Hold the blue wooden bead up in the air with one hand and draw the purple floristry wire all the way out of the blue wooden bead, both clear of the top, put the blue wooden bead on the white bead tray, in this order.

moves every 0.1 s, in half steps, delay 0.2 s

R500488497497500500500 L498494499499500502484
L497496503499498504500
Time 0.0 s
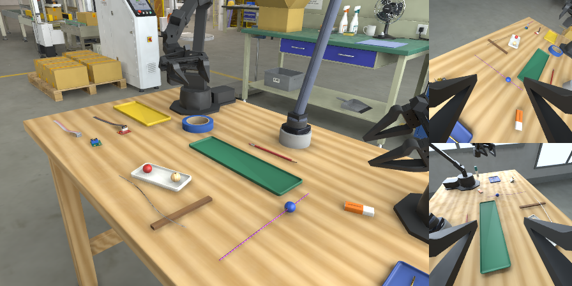C526 R488565475544549425415497448066 L563561369420553528517475595066

L496500507496494507500
R500488497 L492508516496486515500
L487514528494476523500
L481524539497470529500
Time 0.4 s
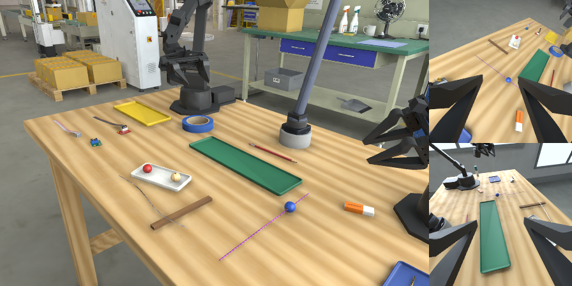C526 R488565475544550425415497448066 L562561370419552527516475595050

L477534549501468530500
L475546555509470523500
L474556559515474513500
L474560562518478500500
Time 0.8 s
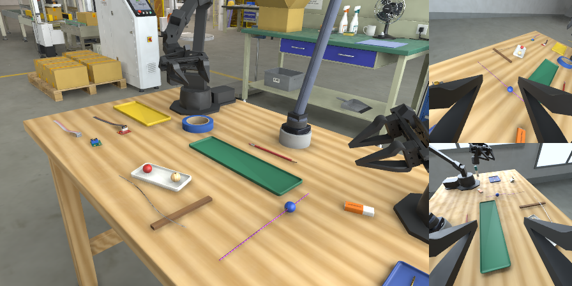C526 R488565475544550425415497448066 L559566375410542514504477597050

L473556564516482490500
L473556564512484479500
L473560564506484468500
L476558560499482460500
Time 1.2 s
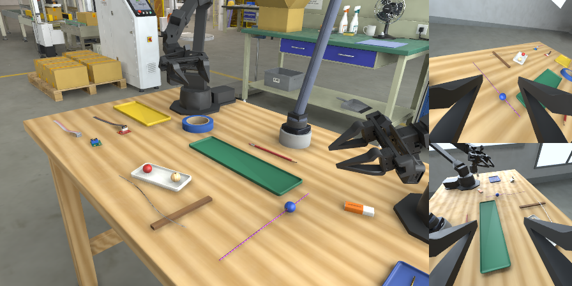C526 R488565475544550425415497448066 L555574384408539506493469595050

L475550558493478458500
L479552553487478456500
L482550547483476457500
L478550539480474462500
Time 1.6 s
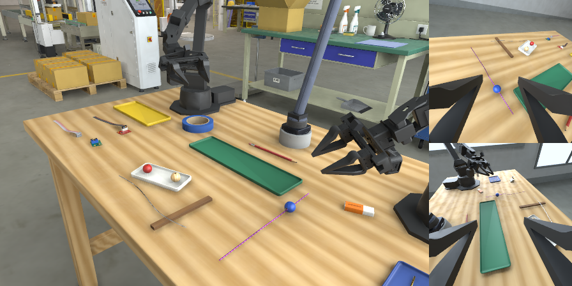C526 R488565475544550425415497448066 L552584392418558497477472593050

L475554534477472465500
L471560525477474471500
L467568514481478476500
L469562506487484484500
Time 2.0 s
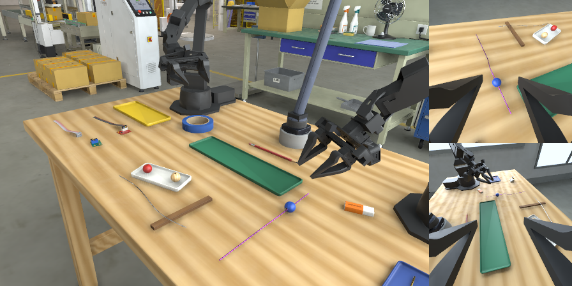C526 R488565475544550425415497448066 L549593398434572479459489591050

L474550499492490491500
L481530497
hold
hold
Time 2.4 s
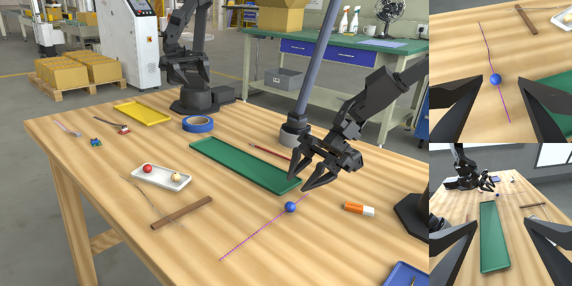C526 R488565475544550425415497448066 L546603398444576468451500587050

hold
hold
L489502501502496501500
L486512498500490500500
L484526494500484497500
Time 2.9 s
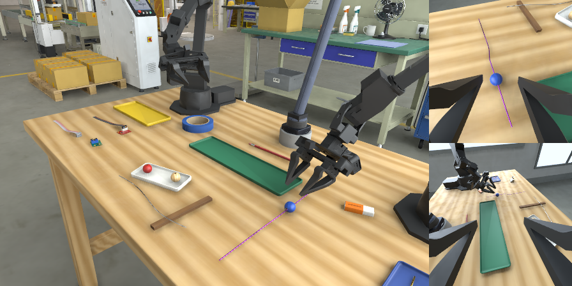C526 R488565475544550425415497448066 L546604398445577467450501587050

L482538490498482499500
L481540489498484499500
L481536489
L481526492
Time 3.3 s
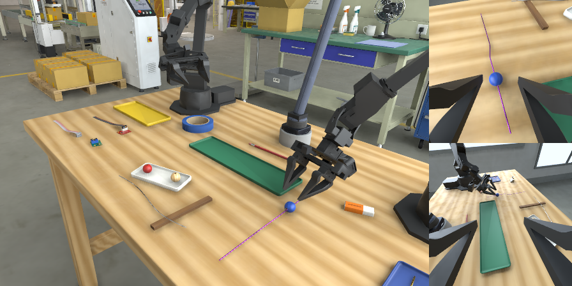C526 R488565475544550425415497448066 L545608397448578464445502583050

L483516496
hold
hold
hold
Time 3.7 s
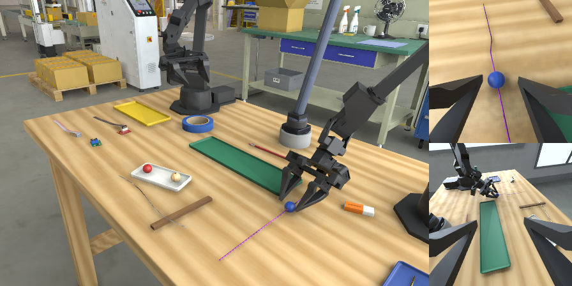C526 R488565475544550425415497448066 L543614395450578461441503581050

L490496502502500501460
L490496502502500501460
L492496504502500501460
L492496504502500501460
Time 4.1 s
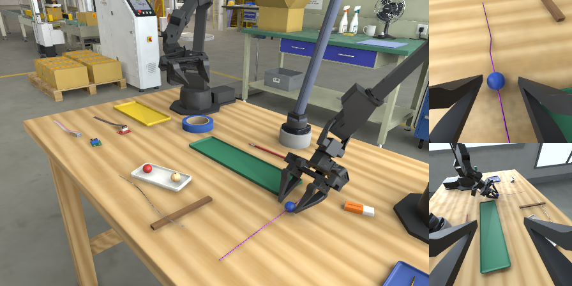C526 R488565475544550425415497448066 L543614395450578461441503581045

hold
hold
hold
hold
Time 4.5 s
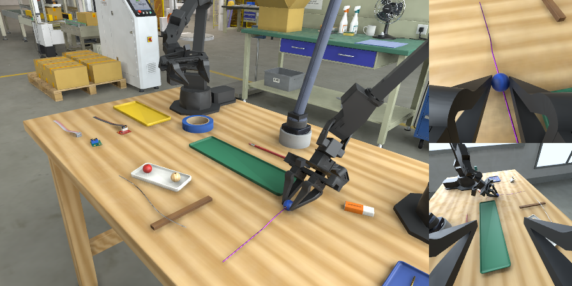C526 R488565475544550425415497448066 L543614395451578461441503581023

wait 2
R502490494498500499470 L495484503503502505500
R505492491498498499500 L495470503507504511500
R510490482501494498500 L494444508510512519500
R517490473503490500500 L491418514515518528500
R525486461506484499500 L486404520519528534500
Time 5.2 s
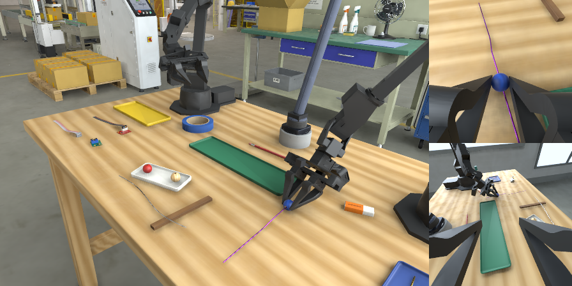C526 R488565475544550425415498448048 L543614395450578462442502581023

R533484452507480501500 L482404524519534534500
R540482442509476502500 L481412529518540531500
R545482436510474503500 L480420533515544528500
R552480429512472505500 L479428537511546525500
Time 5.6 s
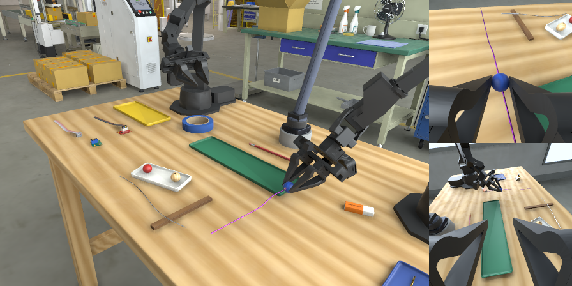C526 R491565470550553431419500441036 L541602398435572477455488588023

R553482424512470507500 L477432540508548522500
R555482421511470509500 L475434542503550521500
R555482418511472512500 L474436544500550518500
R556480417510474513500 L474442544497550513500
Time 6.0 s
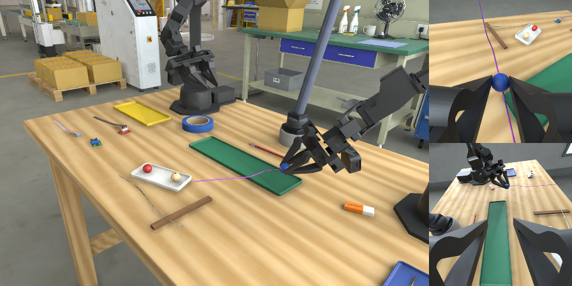C526 R498563459557559443428503431036 L538594404424566498479479596023

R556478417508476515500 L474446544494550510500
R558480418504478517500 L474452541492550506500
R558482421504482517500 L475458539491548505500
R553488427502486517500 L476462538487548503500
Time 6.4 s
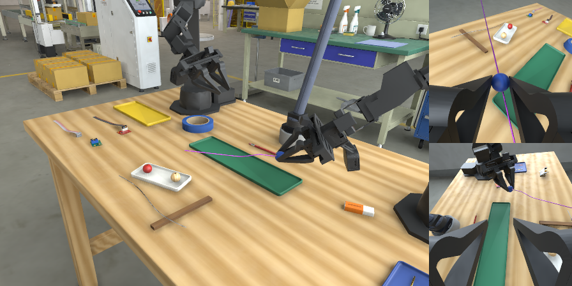C526 R506562447560567456438504422036 L536589411424563517507481598023

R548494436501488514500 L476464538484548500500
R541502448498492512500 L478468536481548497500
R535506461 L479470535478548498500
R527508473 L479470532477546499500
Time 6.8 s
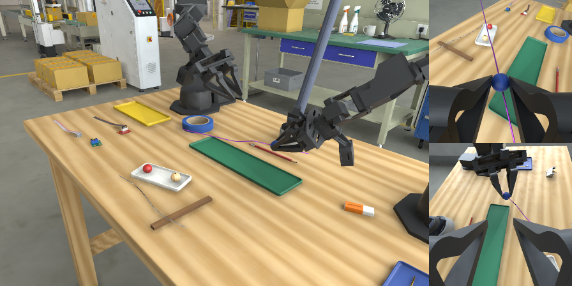C526 R514563437557573462443502418036 L533584417431565532532487594023

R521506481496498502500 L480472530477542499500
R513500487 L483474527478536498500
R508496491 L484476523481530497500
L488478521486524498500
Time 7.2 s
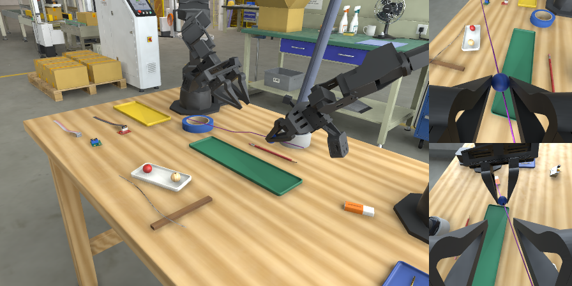C526 R518567433556575464445501417036 L531581422441570540553497585023

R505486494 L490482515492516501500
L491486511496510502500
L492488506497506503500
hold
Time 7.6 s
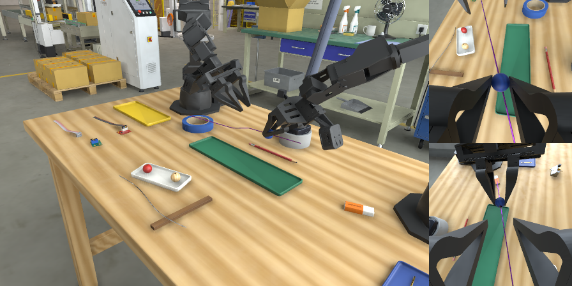C526 R518568433555575464445501417036 L530580424448575541563501578023

hold
hold
R509494492496498505490
R514506486499496510482
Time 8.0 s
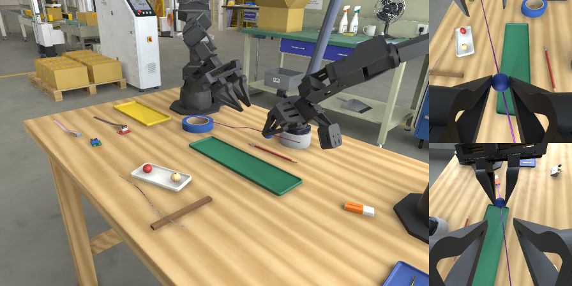C526 R518568433555575464445501417036 L530579424448575541564502577023

R525524479502492517500
R533540476503490521500
R535546477503490518500
R532542480501494514500
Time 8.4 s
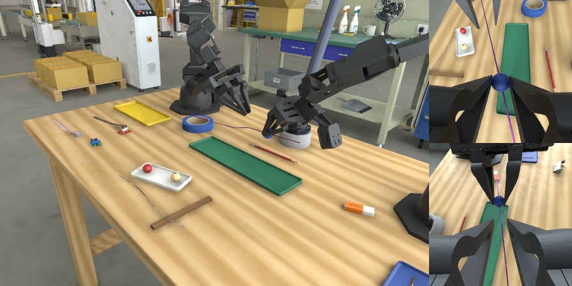C526 R520571431552579466447499415018 L530579424448575541564502577023

R526528485
R517514488497498503482
R511500491
hold
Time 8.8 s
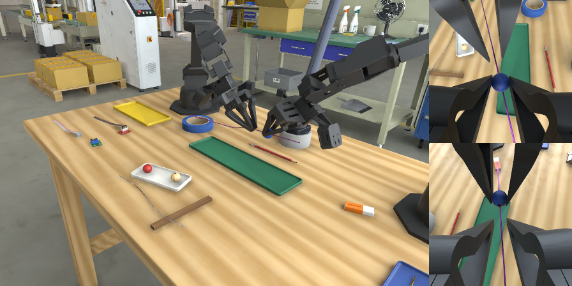C526 R524580429546584471450498414017 L530579424448575541564502577023

R505484491
hold
hold
hold
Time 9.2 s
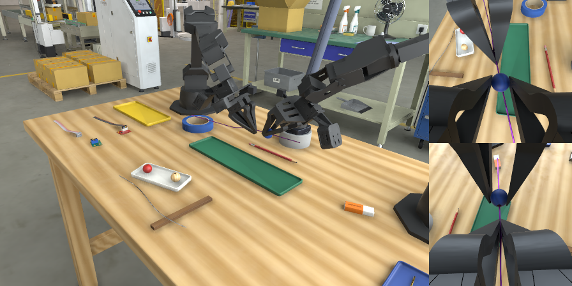C526 R524582429546584471450498413000 L530579424448575541564502577023

hold
hold
hold
hold
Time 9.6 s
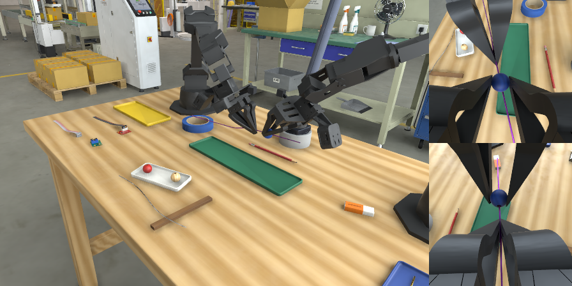C526 R524582429546584471450498413000 L530579424448575541564502577023

hold
hold
hold
hold
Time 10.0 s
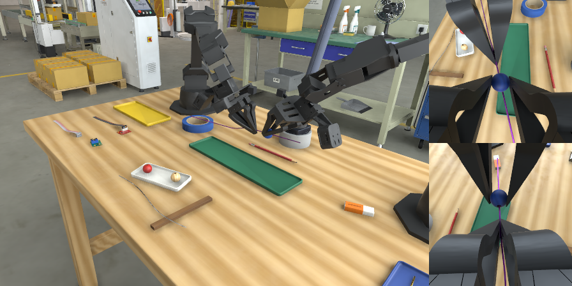C526 R524582429546584471450498413000 L530579424448575541564502577023

hold
hold
hold
hold
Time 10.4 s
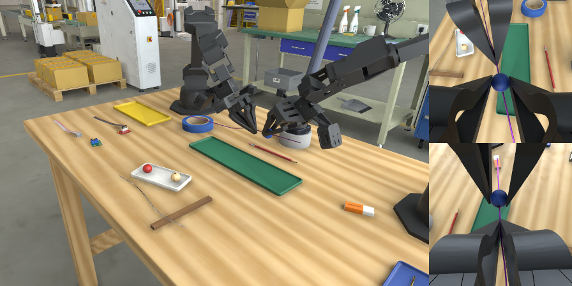C526 R524582429546584471450498413000 L530579424448575541564502577023

hold
hold
hold
hold
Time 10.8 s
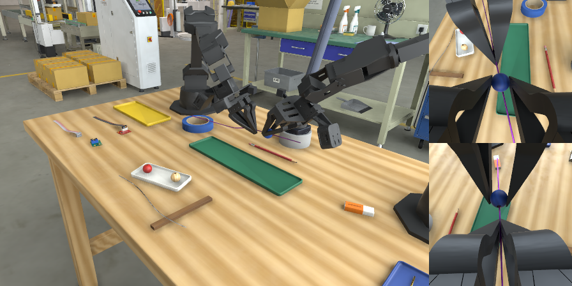C526 R524582429546584471450498413000 L530579424448575541564502577023

hold
hold
hold
hold
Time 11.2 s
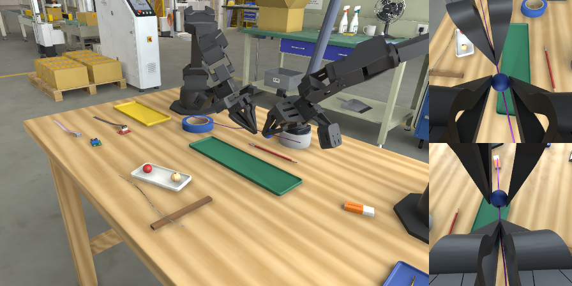C526 R524582429546584471450498413000 L530579424448575541564502577023

hold
hold
hold
hold
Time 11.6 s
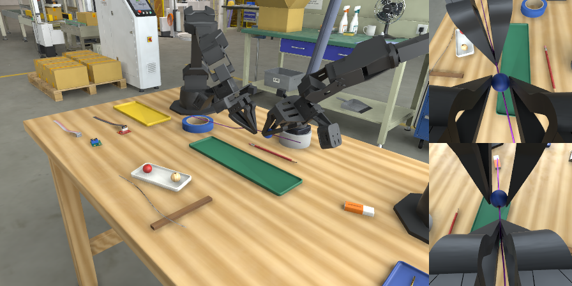C526 R524582429546584471450498413000 L530579424448575541564502577023

hold
hold
hold
hold
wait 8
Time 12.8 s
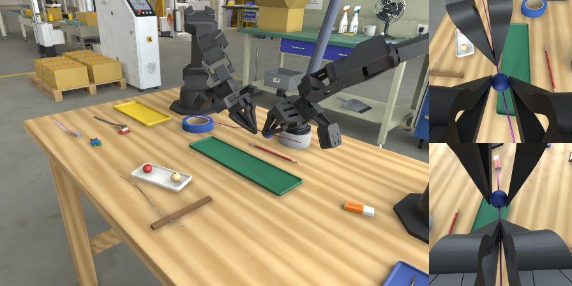C526 R525582429546584471450498413000 L530579424448575541564502577023

hold
hold
hold
hold
hold
